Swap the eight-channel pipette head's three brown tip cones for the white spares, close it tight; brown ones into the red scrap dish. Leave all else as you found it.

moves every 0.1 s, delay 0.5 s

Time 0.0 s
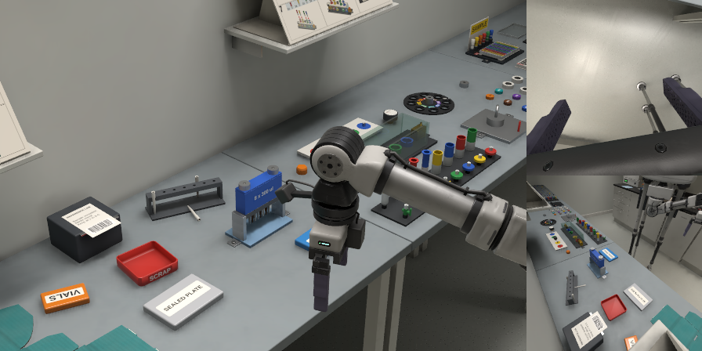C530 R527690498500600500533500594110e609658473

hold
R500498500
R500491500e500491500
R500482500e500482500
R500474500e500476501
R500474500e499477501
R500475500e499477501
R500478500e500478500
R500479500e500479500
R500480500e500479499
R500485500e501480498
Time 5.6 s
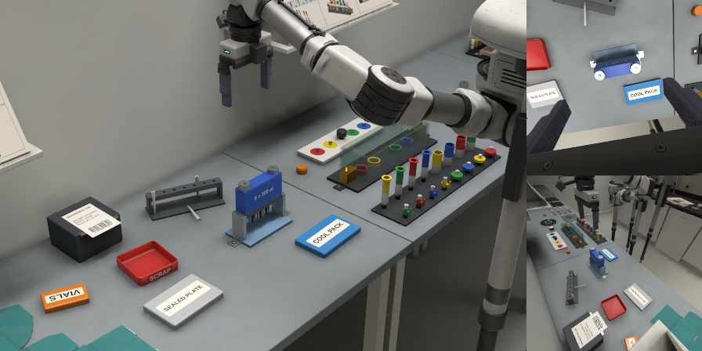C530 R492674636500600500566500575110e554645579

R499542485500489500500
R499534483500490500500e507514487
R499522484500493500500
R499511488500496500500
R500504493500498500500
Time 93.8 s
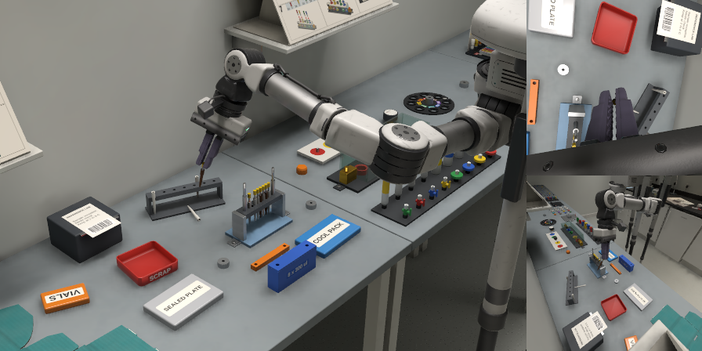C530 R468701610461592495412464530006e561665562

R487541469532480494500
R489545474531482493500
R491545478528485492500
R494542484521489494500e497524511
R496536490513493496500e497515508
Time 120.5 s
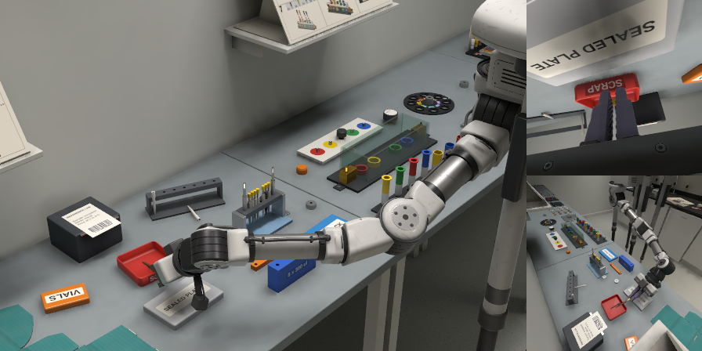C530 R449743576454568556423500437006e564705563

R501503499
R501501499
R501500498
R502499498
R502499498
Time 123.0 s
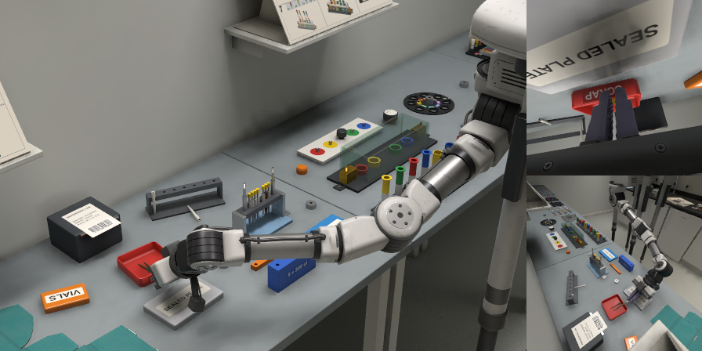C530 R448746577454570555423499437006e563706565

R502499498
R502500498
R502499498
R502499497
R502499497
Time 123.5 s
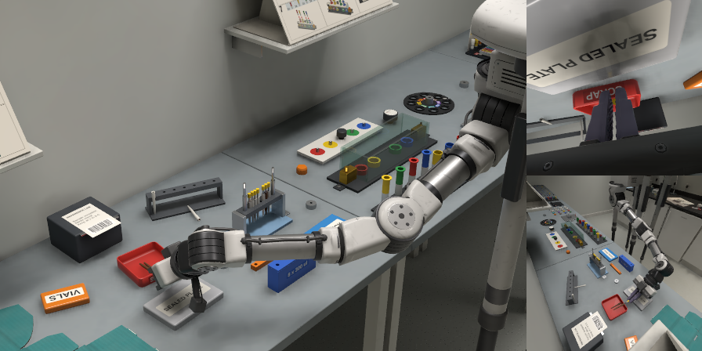C530 R448746576454570555423499437006e563706564

R503499496e502496495
R504499496e503498495
R504498495e503498495
R503499497e502500498
R501499498
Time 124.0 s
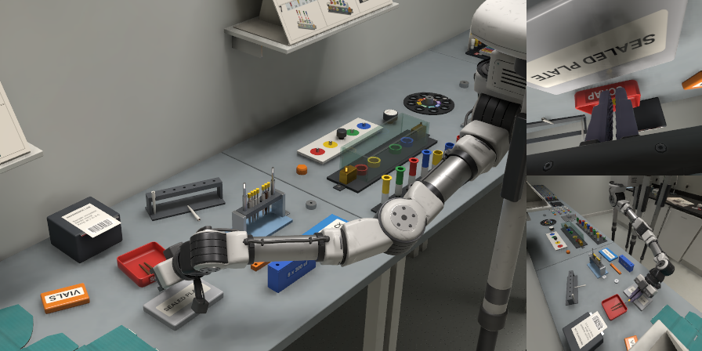C530 R450745574454570555423499437006e564706564

hold
hold
hold
R500495501499501500500
R500489503497502502500
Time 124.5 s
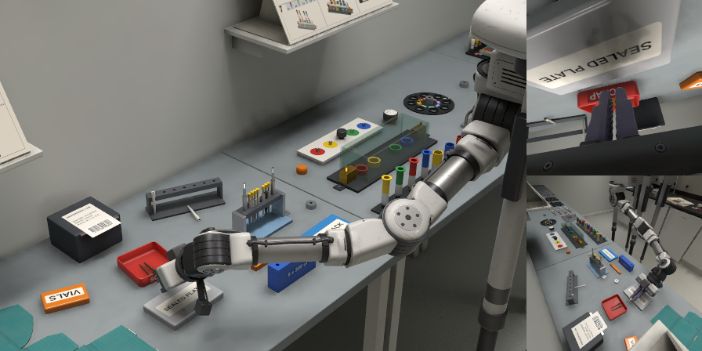C530 R451745573454570555423499437006e566705562

R498477508490506505500
R497467514483511508500
R495457522475516510500
R493455527471520512500e495469495
R491461534468523512500
R491471540468523510500
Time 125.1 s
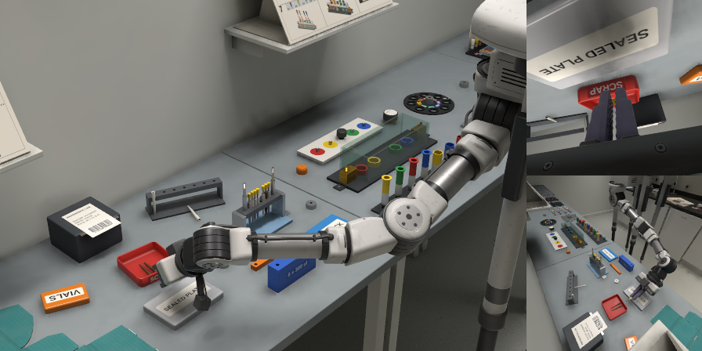C530 R451742573454571554421496438006e566704561

R490483548467524508500
R488492553467524506500e477472522
R488498556468525504500
R488499557468525502500
R488499558468525501500
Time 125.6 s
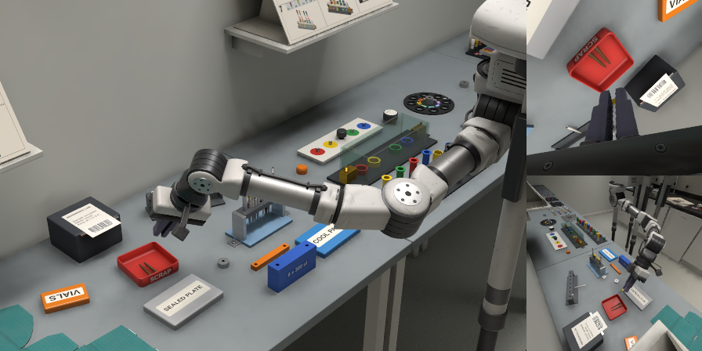C530 R448722587454583532412459478006e564693559

R488499558467525499500e471476552
R488500556468524497500e472477560
R489501553470523496500e475483563
R491506544476519495500
R494511532483513496500
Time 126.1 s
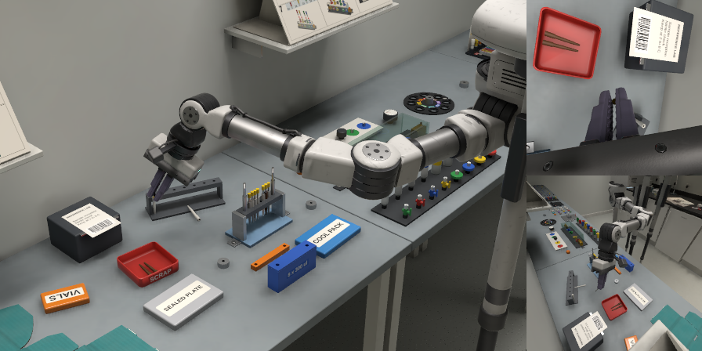C530 R442719614454589503420457542006e552680572

R497515516491507498500
R498513506496503499500
R499507501
hold
hold
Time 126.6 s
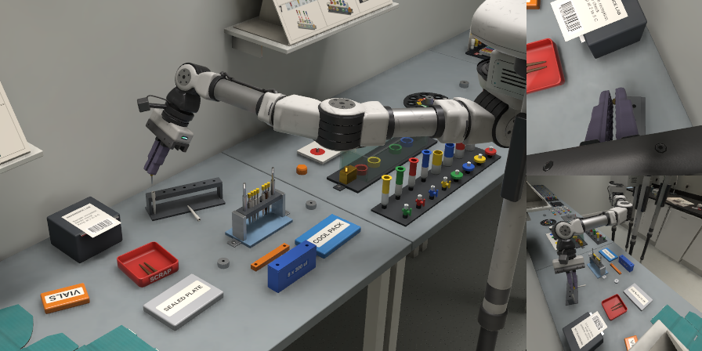C530 R437720640455586476444494583006e539671601

hold
R500501499
R500502499500500501500
R501503500
R501504500501500501500
R500504500501500501500
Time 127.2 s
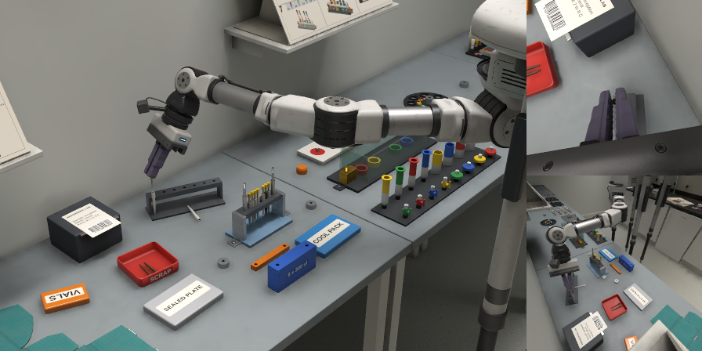C530 R436724643455585473448500585006e537673608

R500503499
R500503500
R500503500
R500504501
R500504501
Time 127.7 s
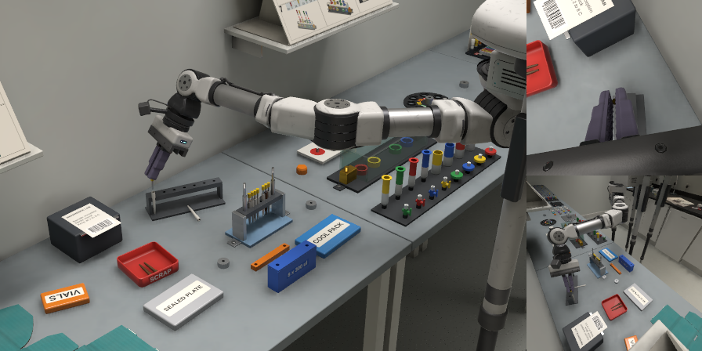C530 R436726643454585473448498585006e537673606

R500504500
R500503500
R500504500
hold
hold
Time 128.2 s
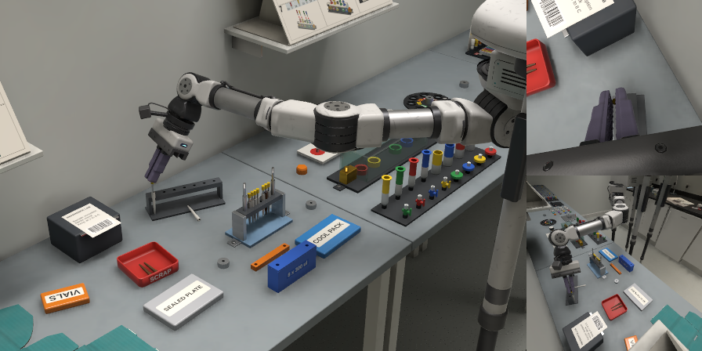C530 R436728643454585474448498585006e537674606

hold
R500505500
R500507500
R500510500
R499510501
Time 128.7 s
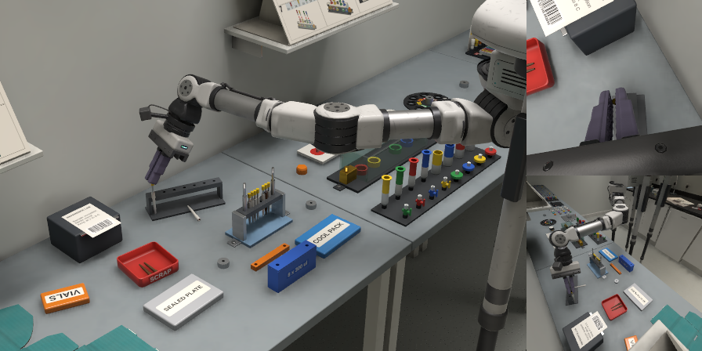C530 R436728643453584474448498585006e537675606

R500506501
R500506501
hold
hold
R500500501
R500494501
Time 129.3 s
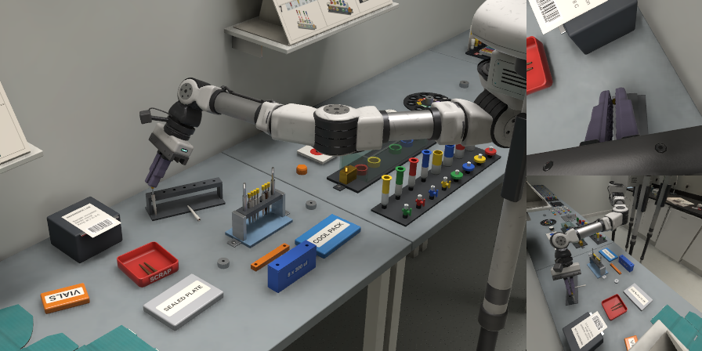C530 R436730642453584473448498585006e537676606

R500482500
R500469499
R501458499e501479500
R503454500500499500500e502474501
R512456500500497500500e504474495
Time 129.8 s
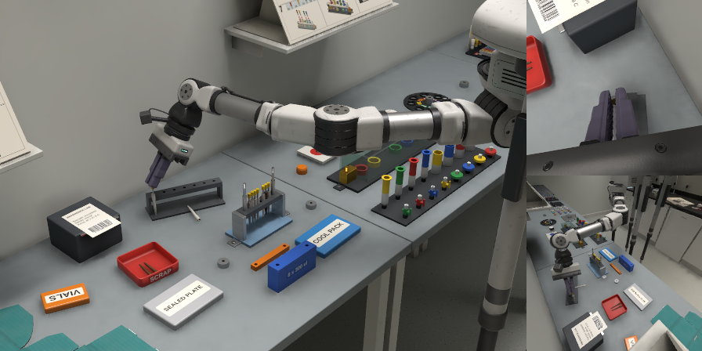C530 R436731643454584473448498585006e537677606

R523462499500496500500
R535472498500494500500
R545481498500493499500
R552489498500492499500e512486471
R555492498500492499500
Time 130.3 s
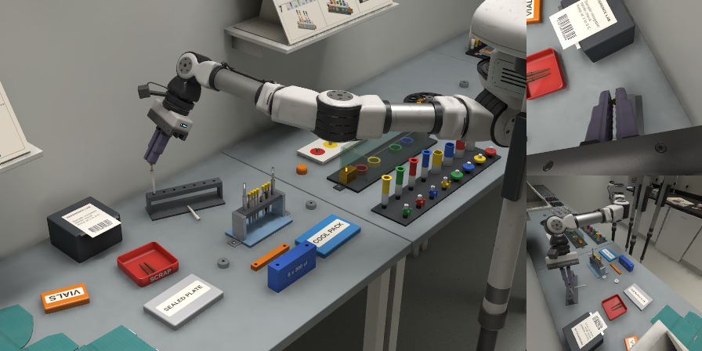C530 R437713643454585473447498585006e538668606

R555494498500492499500
R555494498500492499500
R554496497500493499500e512492479
R551499495500493500500e514484481
R543505492500495500500e515481483
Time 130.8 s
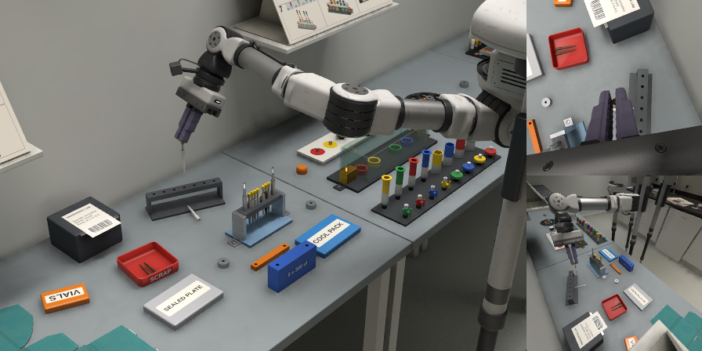C530 R458701642457584469438497578006e542660594

R533511490500496499500e513489484
R521514490
R512512493
R505507496
hold
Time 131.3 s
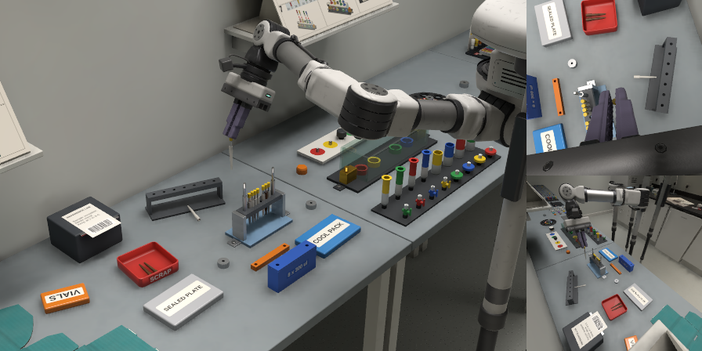C530 R485699640460584464429497570006e549654582

hold
hold
R503504497
R506508494
R509514492
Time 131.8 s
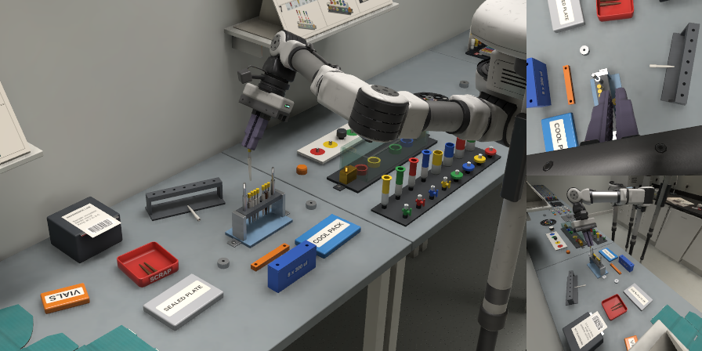C530 R493703636462585463427498569006e553653576

R509518492499500501500
R507520494e502507494
R503519497e500507497
R501515499e499505499
R500512500
R500509500
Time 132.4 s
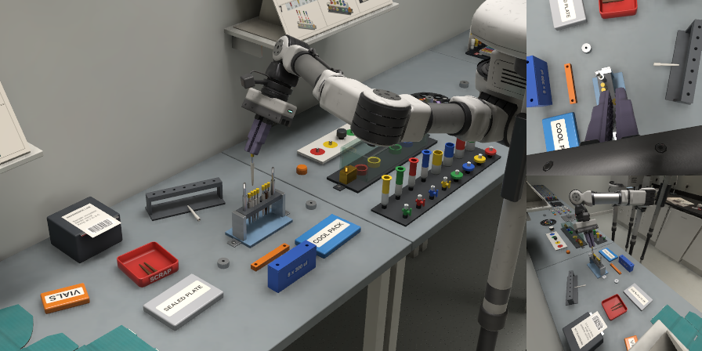C530 R495706634462585463427498569006e554654574

R500509500
R500507500
hold
hold
hold
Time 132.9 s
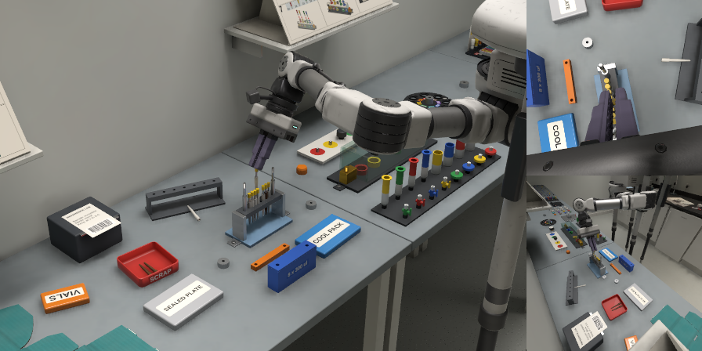C530 R497714633461584462427497569006e554657572

R499503499
R500500499
R501498497
R504497496
R504499496
R504502497
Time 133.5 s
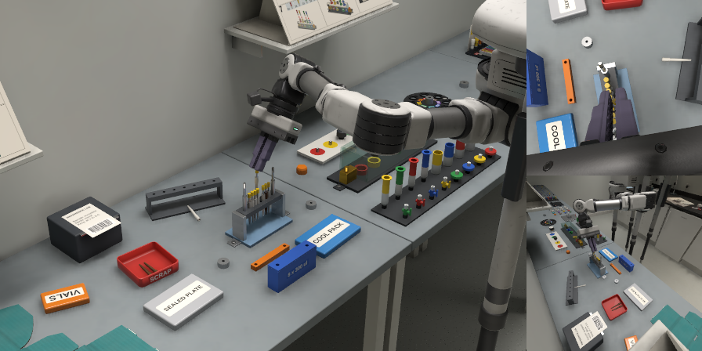C530 R497715633460583462427497569006e554658572

R502504498
R501504499
R500503500
hold
hold
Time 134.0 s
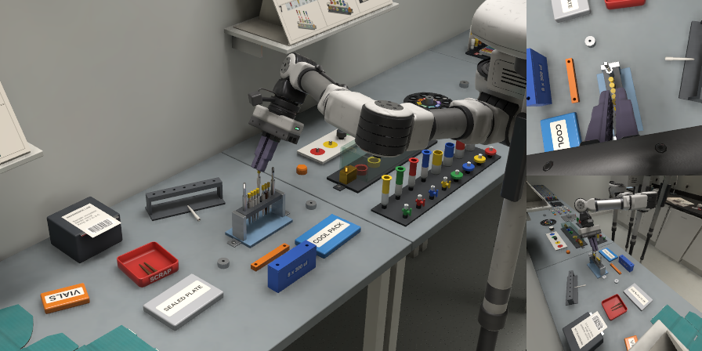C530 R498715632461584462427498569006e555657571

hold
R499500500500500499500
R498501501499500498500
R498502501
R499504501
R500504500
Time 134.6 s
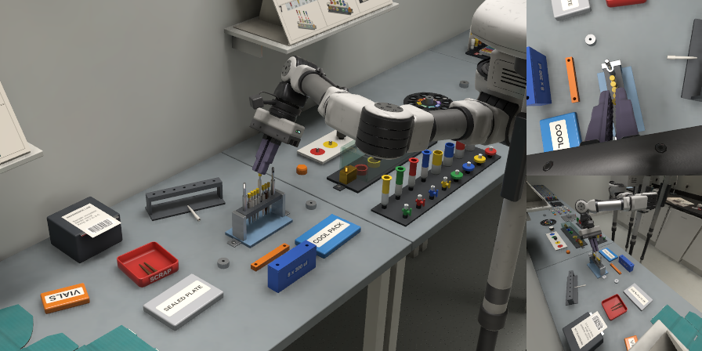C530 R499716631461584462427498569006e555658570

R500505500
R501505499
R501505499e501499499
R502505498
R501505499
